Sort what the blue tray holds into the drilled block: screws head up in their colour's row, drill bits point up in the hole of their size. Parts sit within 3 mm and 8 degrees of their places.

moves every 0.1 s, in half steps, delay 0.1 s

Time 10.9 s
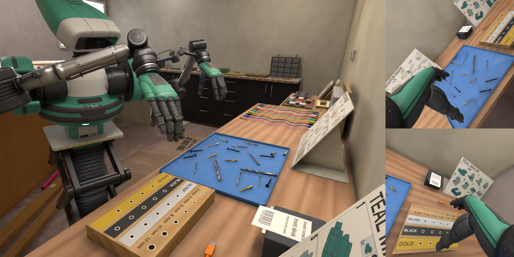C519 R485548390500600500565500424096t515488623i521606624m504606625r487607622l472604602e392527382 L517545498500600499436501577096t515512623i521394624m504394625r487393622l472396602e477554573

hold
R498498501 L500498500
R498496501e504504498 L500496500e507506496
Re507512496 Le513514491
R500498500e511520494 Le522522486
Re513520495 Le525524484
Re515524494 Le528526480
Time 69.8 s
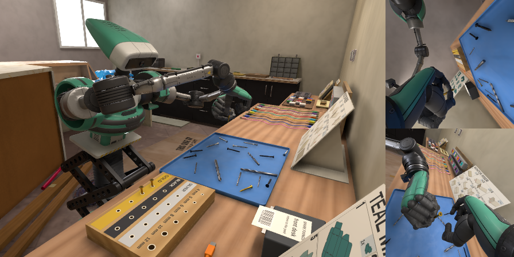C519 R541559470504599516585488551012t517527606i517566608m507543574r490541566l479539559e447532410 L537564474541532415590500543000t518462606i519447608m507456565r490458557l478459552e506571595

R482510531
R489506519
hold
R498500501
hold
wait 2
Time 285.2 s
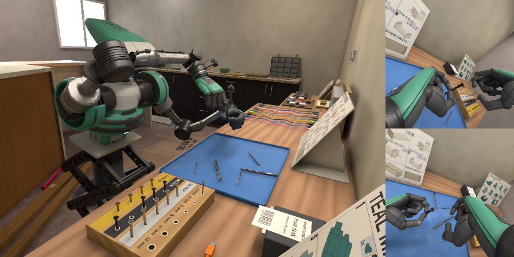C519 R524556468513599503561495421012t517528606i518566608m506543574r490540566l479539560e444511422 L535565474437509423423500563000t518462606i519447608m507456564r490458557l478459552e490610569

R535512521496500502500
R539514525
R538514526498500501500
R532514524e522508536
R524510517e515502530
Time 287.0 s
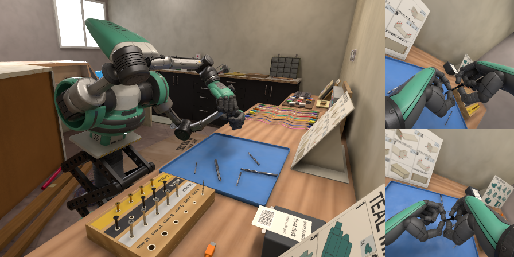C519 R535561475511599501561494421004t517533607i518560608m506543574r490540566l479539560e453514434 L535565474437509423423500563000t518462606i519447608m507456564r490458557l478459552e490610569

Rt500502500i500494500
Rt500503500i500495500
Rt500503500i501495499
Rt500503500
Rt500500499i500498499
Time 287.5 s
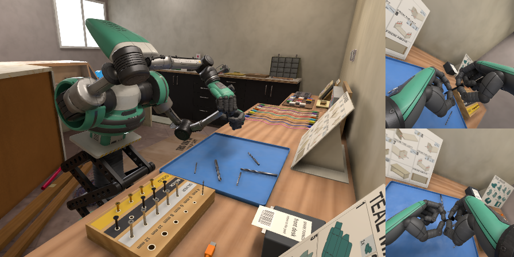C519 R535561475511599501561494421000t517536607i519553609m506543574r490540566l479539560e453514434 L535565474437509423423500563000t518462606i519447608m507456564r490458557l478459552e490610569

Rt500502498i500497498m500500497r500500497l500500498
Rl501500497
Rt501504498i501496498m500500497r500500497
Rm500500497r500500497l501501497
Rm500500497r500500497 Lt500499500i500502499
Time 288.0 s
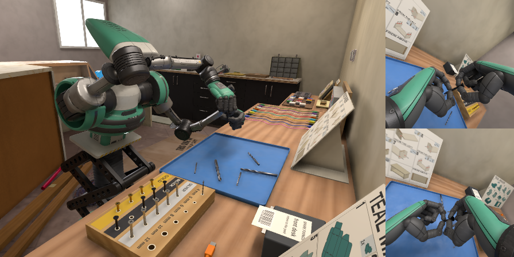C519 R535561475511599501561494421000t518536606i519553608m506544571r490540563l479539557e453514434 L535565474437509423423500563000t518462606i519447608m507456564r490458557l478459552e490610569

Rm500500497 Lt500499500i500501500
Rm500500497r500501498l500501498 Lt500501500i500499500
Lt500502500i500498500
Lt500503500i500497500
Lt500503500i500497500
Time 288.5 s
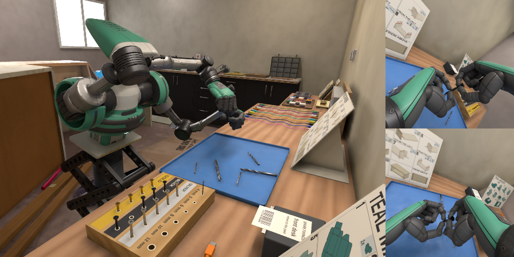C519 R535561475511599501561494421000t518536606i519553608m506544567r490541559l479541554e453514434 L535565474437509423423500563000t518464607i519445608m507456564r490458557l478459552e490610569

Lt500508501i499490500m500501504r500501502l500500502
Lt500508500m500500506r500501504l500500503
Lt500505500m500501507l500501503
Lt500501499m500500506
R496498497 L502500504i499499500r500500502l501502503
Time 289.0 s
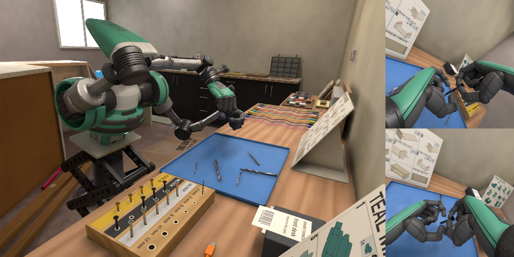C519 R535561475511599501561494421000t518536606i519552608m506544567r490541559l479541554e453514434 L535565474437509423423500563011t517473607i518435608m507457571r490459561l478460555e490610569

R495498494 L507498510r500500502l501501504
R491496491 L512498516l501501503
R489496487 L516496519r500500502
R485498478 L516498519501504497500r500500502l500500501
R479500466 L512500516499508494500m499500501
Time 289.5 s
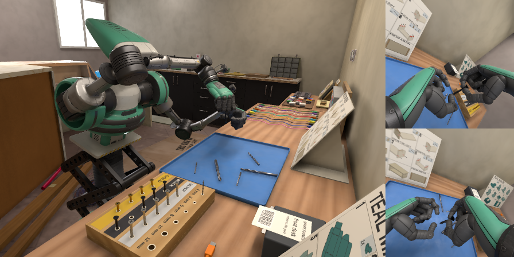C519 R533561473511599501561494421000t518536606i519552608m506544567r490541559l479541554e452514432 L538564477437509423423500563011t518472606i517435608m507456574r490459564l479462559e491610570

R469504446499500503500 L505504502500518487500r500500502
R457508423497502504500e457496436 L494510487500528478500r500501501
R446514400496502504500e441496422 L484514472497540468500
R439516385496502504500e428502413 L476520461496550460500
R435516378496502504500e419508413 L471520456493556454500
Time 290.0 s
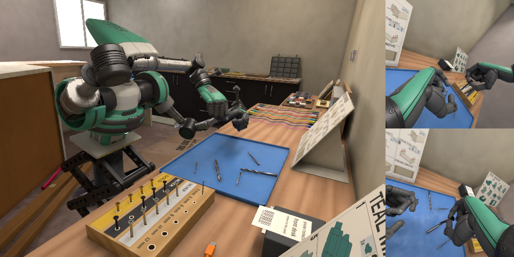C519 R523563455510600499560493420000t518536606i519552608m506544567r490541559l479541553e443513418 L537567476424521439440513579011t518472606i517434608m506457574r490460566l479461560e497606565

R433518375496502504500e413518416 L471524454491558451500
R434516376496500504500e408524423 L469522455488560450500
R432518377495500507500e403528430 L469520455486560449500
R431518376495502507500e402530442 L467522456485558452500
R433516375496502504500e399536450 L465520457483558453500
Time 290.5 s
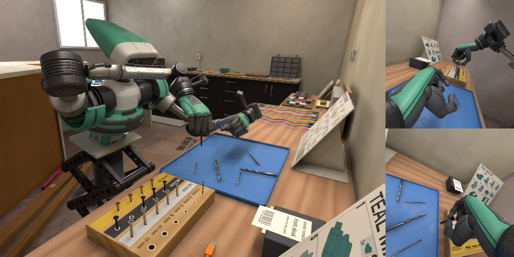C519 R507567424506600495560492420000t518536606i519552608m506544567r490541559l479541553e421518398 L529574466417551477496536593011t518472606i517434608m506457574r490460566l479461560e507595546

R432516377496502504500e398542457 L463522456481560453500e524436437
R432518377494502505500e400548465 L463522456480560454500e525426447
R434516376494502505500e403550475 L465522457480560454500e521420452
R434516376495502503500e406552482 L463522458480560456500e512422447
R432516377496502504500e412554490 L461526457479560457500e502426441
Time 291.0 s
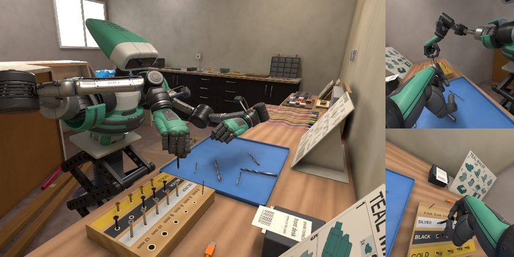C519 R490572392502600491559491420000t518536606i519552608m506544567r490541559l479541553e396529387 L521581456439579504556539573011t518472606i517434608m506457574r490460566l479461560e513579531

R433516379496502504500e420554497 L458528456480562459500e492430439
R440514389496502504500e434546502 L458528456480562459500e483434439
R449516407495502503500e448540503 L458530456480562461500e479440439
R463514431e464528504 L458528456481560462500e472446444
R477518458496500502500 L459530458483556466500e470456448
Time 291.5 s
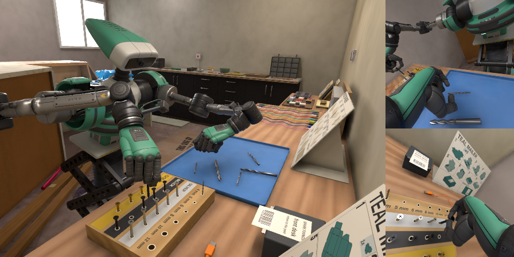C519 R476576365499599488558490419000t518536606i519552608m506544567r490541559l479541553e377541387 L512589445475596512594521526011t518472606i517434608m506457574r490460566l479461560e511562516

R488516479 L463524462485548470500e473464460
R495520494 L472520471488538477500e479472470
R500518500 L481514480492524484500e487480482
R501514502 L490508489496514491500e493486490
R501506502 L496502496
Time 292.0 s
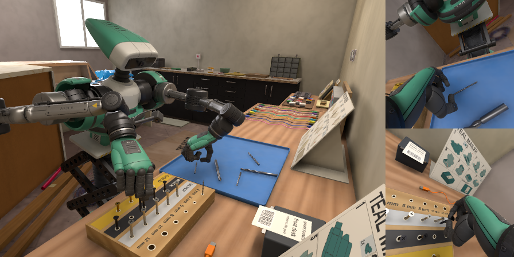C519 R473580361499599487558490419000t518536606i519552608m506544567r490541559l479541553e374544387 L506595437500600507600501493011t518472606i517434608m506457574r490460566l479461560e505553506

hold
R500500500
hold
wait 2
R496500504 L498502505i500501499
R488502508 L499506512t500497499i501504498m500500498r500500499l500499499e512498516
